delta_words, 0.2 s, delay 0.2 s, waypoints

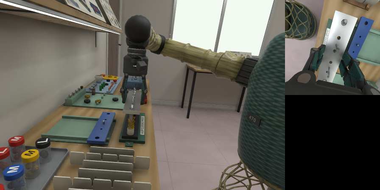R -17 197 590, 0 100 1, -100 0 1, 52. Base. Camera 315, 2 30 95, 100 -7 0

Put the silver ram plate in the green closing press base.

R down 20 tipaway 0 close 10 B500500500
